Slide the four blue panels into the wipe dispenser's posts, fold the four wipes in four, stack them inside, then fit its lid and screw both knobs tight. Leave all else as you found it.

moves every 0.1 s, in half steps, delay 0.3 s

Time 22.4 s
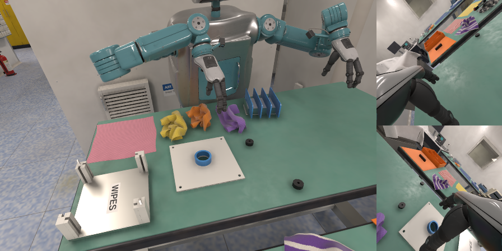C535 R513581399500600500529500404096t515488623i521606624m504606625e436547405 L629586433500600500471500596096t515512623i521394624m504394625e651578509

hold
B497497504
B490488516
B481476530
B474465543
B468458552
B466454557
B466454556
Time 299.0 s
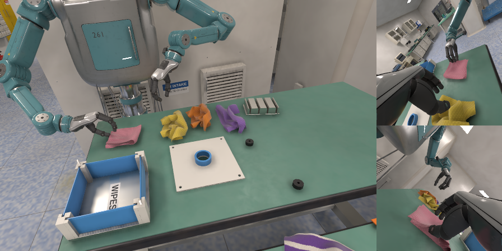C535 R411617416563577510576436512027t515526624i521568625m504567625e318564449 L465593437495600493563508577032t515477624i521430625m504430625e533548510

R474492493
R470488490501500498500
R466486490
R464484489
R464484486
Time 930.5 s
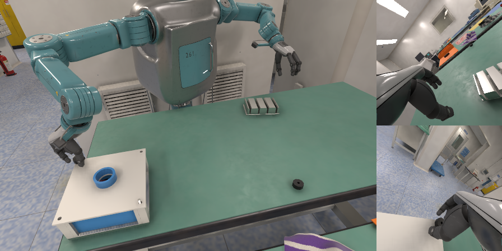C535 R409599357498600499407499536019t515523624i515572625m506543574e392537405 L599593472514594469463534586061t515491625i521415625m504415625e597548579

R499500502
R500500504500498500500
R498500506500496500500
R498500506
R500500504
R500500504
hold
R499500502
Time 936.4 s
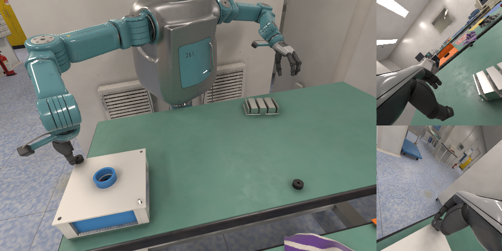C535 R406599359498600500432499573000t517540622i517554624m507545563e395537402 L599593472514594469463534586061t515491625i521415625m504415625e597548579

Rt498483502i498517502
Rt499485502i499518502
Rm500500502
R500500500i500504500m500500502
Ri499500500m499500504
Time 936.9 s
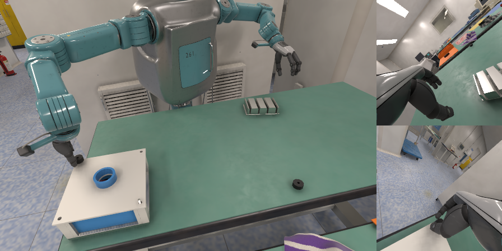C535 R406599359498600500432499573010t515529624i515565625m507544569e395537402 L599593472514594469463534586061t515491625i521415625m504415625e597548579

Ri500499500
Ri500499500
Rm500500501
hold
hold
R500500500500496500500
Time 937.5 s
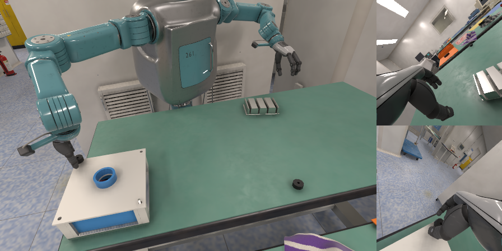C535 R406599359498600500432499573019t515523625i515571625m506543574e395537402 L599593472514594469463534586061t515491625i521415625m504415625e597548579

R502500501500476500500
R505500503500454500500
R505500503500444500500
R506500502500442500500
R503500502500444500500
R503500502500444500500
R502500501500444500500
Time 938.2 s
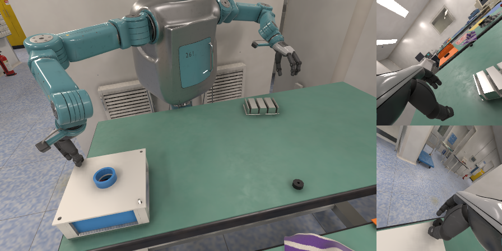C535 R407599359498600499414499552019t515523625i515571625m506543574e392536405 L599593472514594469463534586061t515491625i521415625m504415625e597548579

R502500501500444500500
R502500501500444500500
R502500501500442500500
R502500501500442500500
R500500500500444500500
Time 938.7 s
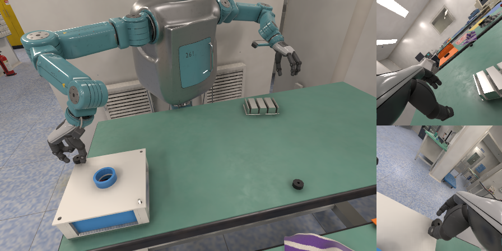C535 R408599359499600499400499502019t515523625i515571625m506543574e387535411 L599593472514594469463534586061t515491625i521415625m504415625e597548579

R500500500498444499500
R500500500498444499500
R500500500500444500500
R498500499500444500500t499501499
R497500501500446500500t498501499
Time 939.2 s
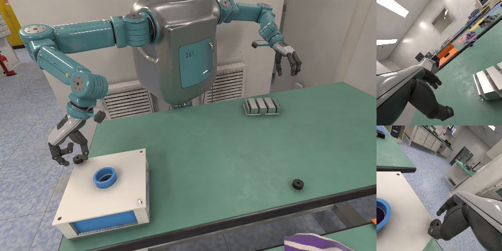C535 R408600359499600498413498451020t516522625i515571625m506543574e380532422 L599593472514594469463534586061t515491625i521415625m504415625e597548579

R494500501501446498500
R496500500501448498500
R497500498498450499500t497504499
R497500498500452500500
R497500501500520500500t496505499
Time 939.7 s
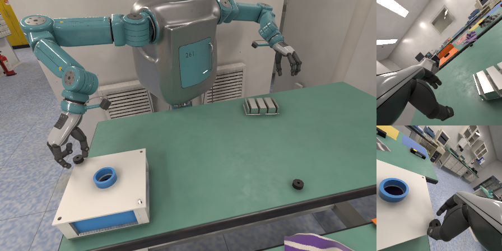C535 R409599359500600499448499415022t517520624i515571625m506543574e375527433 L599593472514594469463534586061t515491625i521415625m504415625e597548579

R496500500500540500500t495506499
hold
R497500498
Rt499507500
R497500498501504498500t499499500i500506500
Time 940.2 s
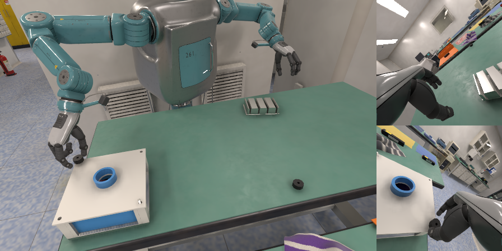C535 R409599359500600499458499409021t514521624i515571625m506543574e375525436 L599593472514594469463534586061t515491625i521415625m504415625e597548579

R497500498501508498500t499494500i500509500
R497500498500510500500t499493499
R499502497500510500500t499493500
R501500498500508500500t501496500
R500500500500508500500t502498500i500501500
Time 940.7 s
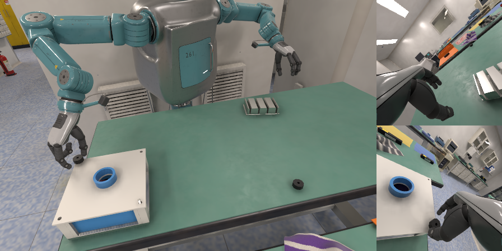C535 R409599359500600499456499410025t514519625i515576625m506543574e375525435 L599593472514594469463534586061t515491625i521415625m504415625e597548579

R500500500500508500500
R500500500500510500500
R500500500500510500500
hold
R500500500500502500500
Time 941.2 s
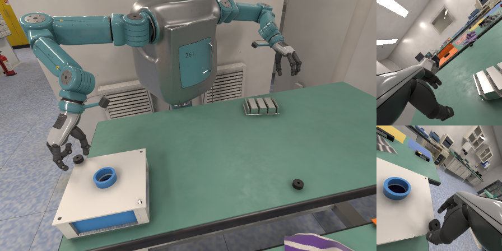C535 R409599359500600499449499414034t515513624i515580625m506543574e375526433 L599593472514594469463534586061t515491625i521415625m504415625e597548579

hold
hold
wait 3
R500500500500490500500
R500500500500470500500
R499500502500454500500
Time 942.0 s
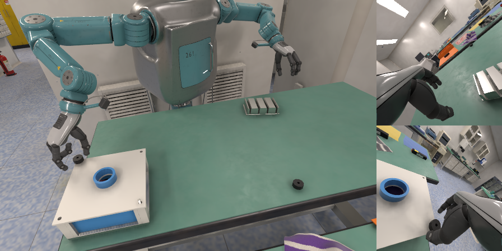C535 R409599359500600499445499416034t515513624i515581625m506543574e376526432 L599593472514594469463534586061t515491625i521415625m504415625e597548579

R497500501500448500500
R497500501500450500500
R498500499500452500500
R498500499500454500500
R497498501500456500500
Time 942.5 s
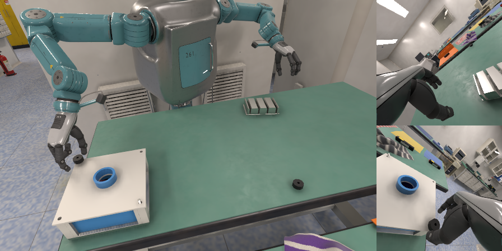C535 R408599359500600499476499403034t515513624i515581625m506543574e375523438 L599593472514594469463534586061t515491625i521415625m504415625e597548579

R500498500498468499500
R500500500498480499500
R498500499500486500500
R498500499500488500500
R500500500500488500500
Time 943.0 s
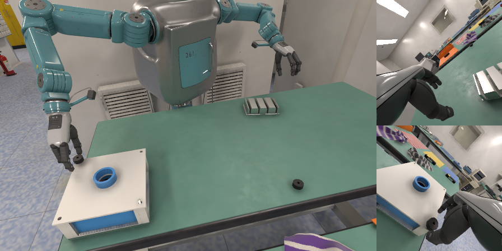C535 R408599359501600499512499401034t515513624i515581625m506543574e375516440 L599593472514594469463534586061t515491625i521415625m504415625e597548579

R500500500500486500500
R500500500500486500500
R500500500500488500500
R500500500500488500500
R500500500500486500500
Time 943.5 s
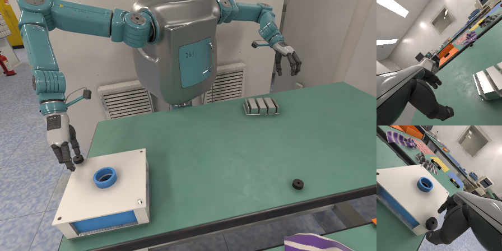C535 R408599359501600499524499403034t515513624i515581625m506543574e377512438 L599593472514594469463534586061t515491625i521415625m504415625e597548579

R500500500500486500500
R500500500500486500500
R500502500500486500500
R500500500500478500500
R502500501502466501500
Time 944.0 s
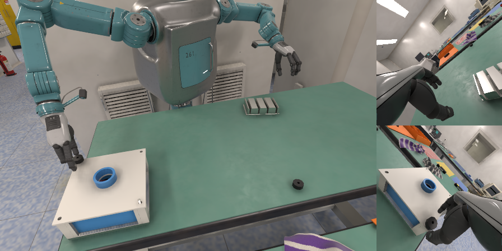C535 R408599359501600499535499406034t515513624i515581625m506543574e379509436 L599593472514594469463534586061t515491625i521415625m504415625e597548579

R502500501502458501500
R500500500500454500500
R500500500500466500500e494540498
R500500500500484500500e500514493
Re501496498
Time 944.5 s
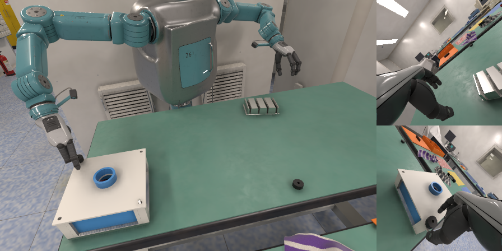C535 R408599359501600500559500420034t515513624i515581625m506543574e374522440 L599593472514594469463534586061t515491625i521415625m504415625e597548579

R497500501e501494498
Re501494498
Re504480493
Re509468487
Re510466485
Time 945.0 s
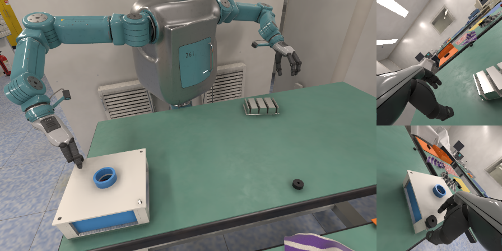C535 R408599359501600500568499427034t515513624i515581625m506543574e374526440 L599593472514594469463534586061t515491625i521415625m504415625e597548579

Re509470489
Re510474488
Re510476488
Re509478489
Re509480489
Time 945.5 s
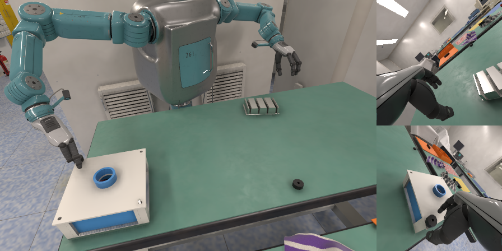C535 R408599359501600500568499427034t515513624i515581625m506543574e375519437 L599593472514594469463534586061t515491625i521415625m504415625e597548579

Re509482489
Re508482491
Re508484491
Re508486491
Re508488491
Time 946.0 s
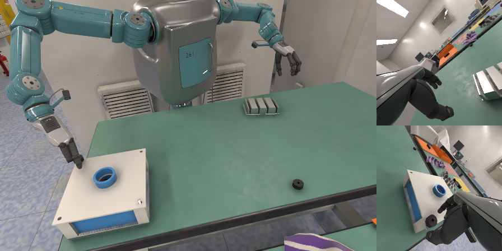C535 R408599359501600500568499427034t515513624i515581625m506543574e378514434 L599593472514594469463534586061t515491625i521415625m504415625e597548579

Re507488493
Re507488493
Re507490493
Re507490493
Re507490493
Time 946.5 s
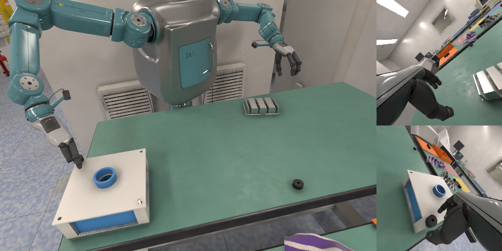C535 R408599359501600500568499427034t515513624i515581625m506543574e380510432 L599593472514594469463534586061t515491625i521415625m504415625e597548579

Re507490493
Re503496495
Re501500498
Re500500500
Re500500500
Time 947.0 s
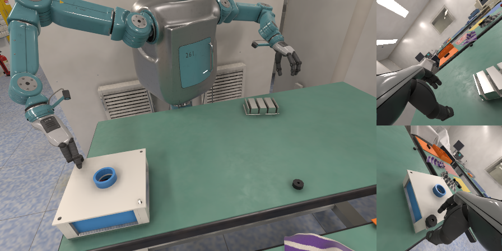C535 R408599359501600500568499427034t515513624i515581625m506543574e382507430 L599593472514594469463534586061t515491625i521415625m504415625e597548579

Rt500501500i500499500e500500500
Rt500506500i500495500
Re500500500
Ri500495500e500500500
Rt500504500i500495500e500500500
Rt500503500i500495500e500500500
Rt500503500i500495500e501500498
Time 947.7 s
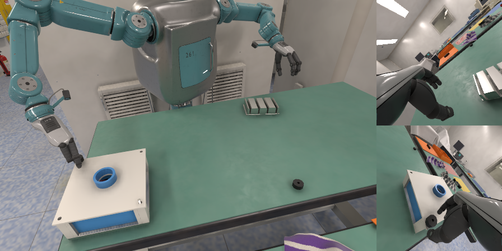C535 R408599359501600500568499427027t515517624i515576625m506543574e382507430 L599593472514594469463534586061t515491625i521415625m504415625e597548579

Rt500504500i500495500e501500498
Rt500504500i500495500e501500498
Rt500504500i500495500e500500500
Rt500504500i500495500e500500500
Rt500504500i500495500e500500500
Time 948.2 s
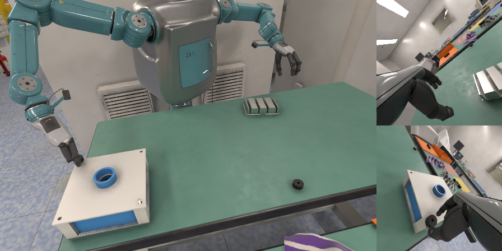C535 R408599359501600500568499427019t515522624i515570625m506543574e382507430 L599593472514594469463534586061t515491625i521415625m504415625e597548579

Rt500499500i500495500e501500498
Ri500494500e501500498
Ri500494500e501500498
Ri500494500e501502498
Rt500503500i500497499e500502500
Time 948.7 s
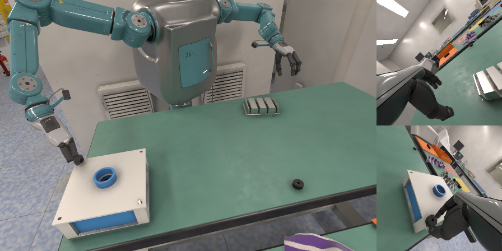C535 R408599359501600500568499427014t515524625i516562626m506543574e382507430 L599593472514594469463534586061t515491625i521415625m504415625e597548579

Rt501507499i501494498m500500498e500500500
Rm500500497e500500500
Rt500508499i501493498e501500498
Rm500500497e500500500
R500500500m500500497e500500500
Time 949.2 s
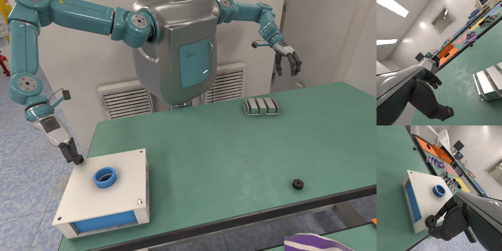C535 R408599359501600500568499427012t515524624i516559626m506543573e382507430 L599593472514594469463534586061t515491625i521415625m504415625e597548579

Rm500500497e500500500
Rt501508498i501492497m500500497e500500500
Rm500500497e500500500
Rm500500497e500500500
Rm500500497e500500500
Ri501492498e500500500
Rt501509498m500501498e500500500
Ri502491497m500501498e500500500
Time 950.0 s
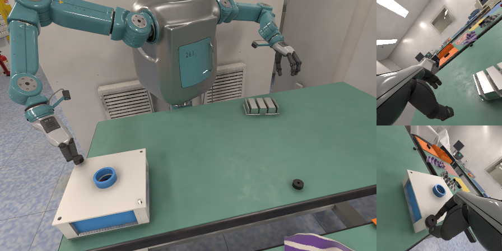C535 R408599359501600500568499427011t515525624i516559625m506544566e382507430 L599593472514594469463534586061t515491625i521415625m504415625e597548579

Re500500500
Re500500500
Rt501510498i501490497e500500500
Re500500500
Re500500500
Re500500500
Rt501511498e500500500
Ri502489497e500500500
Ri502489496e500500500
R500500500500506500500e502496501
R500500500500514500500t501512497i502488496e503492502
R502500501500520500500e505488503
R502500501500522500500e506486502
R500500500500522500500t503512497e507484500
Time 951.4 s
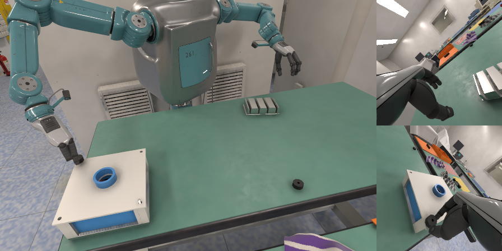C535 R408599359501600500567499426011t515525624i516558626m506545563e382507430 L599593472514594469463534586061t515491625i521415625m504415625e597548579

R500500500500522500500t504513497
R502500501500522500500
R502500501500522500500
R502500501500522500500
R502500501500522500500
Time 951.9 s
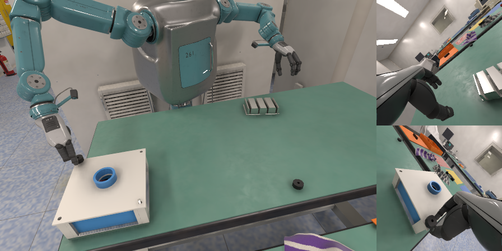C535 R408599359501600500552499414010t513526624i516558626m506545563e384503430 L599593472514594469463534586061t515491625i521415625m504415625e597548579

R502500501501522498500t506512497
R503500499501522498500e520480487
R503500499500522500500e526476481
R502500501500520500500e533474474
R502500501498520499500e547466464
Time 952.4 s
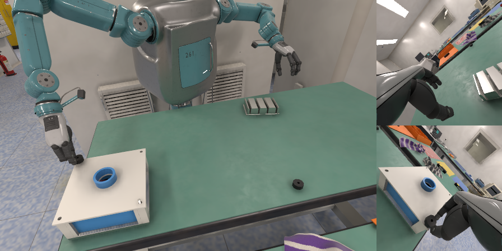C535 R407599359501600500533499406008t512527624i516556625m506545563e387498428 L599593472514594469463534586061t515491625i521415625m504415625e597548579

R502500501498518499500t508511498i501492497e565462451
R502500501501514498500e576466445
R503500499501510498500e587472439
R501498498500508500500e569484452
R501498498500506500500
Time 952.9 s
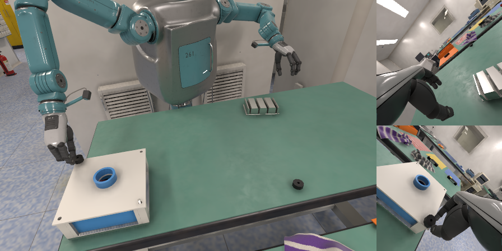C535 R406599359500600499515499401006t513528623i517555625m506545563e398491421 L599593472514594469463534586061t515491625i521415625m504415625e597548579

R501500498498508499500
R501500498498508499500
R501498498500508500500t505511497i501494498
R501498498500508500500t501510498i501492498
R501498498500508500500
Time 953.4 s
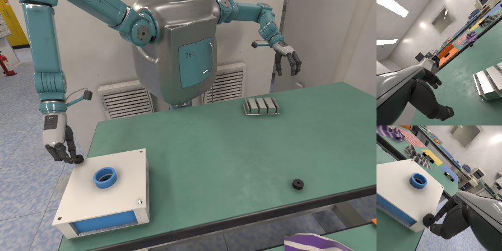C535 R405600360501600499507499400003t515530624i517552624m506545563e411487412 L599593472514594469463534586061t515491625i521415625m504415625e597548579

R500498500500514500500
R502500501500520500500t502509498i501492497
R501500503500522500500i502492497
R502500504500522500500t503508498
R502500504500522500500t503508498i501491497
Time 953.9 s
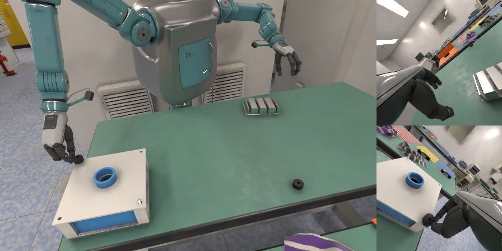C535 R404599360501600499499499400000t514534623i517550624m506545563e414486410 L599593472514594469463534586061t515491625i521415625m504415625e597548579

R502500504500520500500i501491497
R503500502500512500500
Rt503507498i502491496
hold
hold
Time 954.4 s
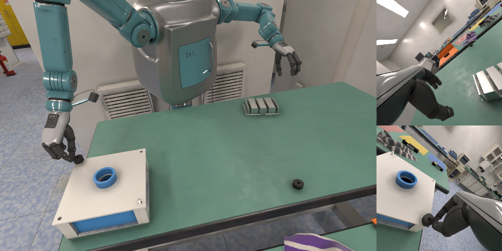C535 R404599361501600499479499402000t513537623i517549624m506545563e423486406 L599593472514594469463534586061t515491625i521415625m504415625e597548579

R506500502500506500500i501491497
R506500506500530500500
R505500508500550500500
R503500499500498500500t503507498i501490496
Rt503508498i501489495
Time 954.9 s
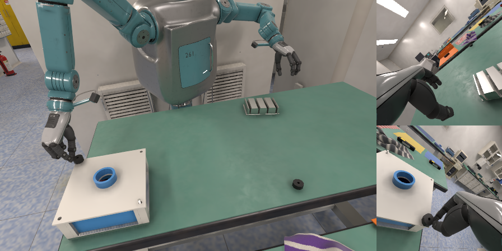C535 R404599361501600499473499404000t513538623i518549625m506545563e424486405 L599593472514594469463534586061t515491625i521415625m504415625e597548579

hold
Ri502491496
hold
R500500500
Rt503503499i500496498m500500501
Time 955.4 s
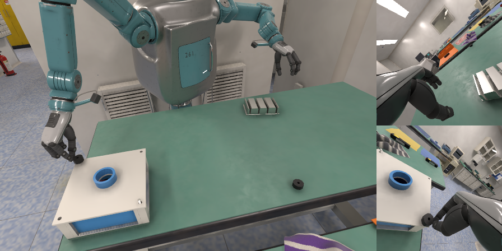C535 R404599361501600499469499405000t513538623i517548624m506545563e427486404 L599593472514594469463534586061t515491625i521415625m504415625e597548580

Rt502490501i498513502m500499505
Rt502477502i498524502m500500506
Rt502475501i498528501m500498508
Rt502477500i499522499m500500504
Rt500490500
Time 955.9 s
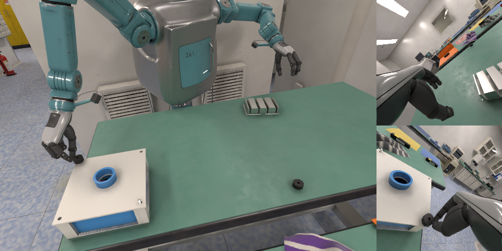C535 R404599361500600499469499405000t513535623i517553625m506544566e427486404 L599593472514594469463534586061t515491625i521415625m504415625e597548579

Rt500497500m500500503
Rt500502500i500502500m500500503
Rt500502500
hold
hold
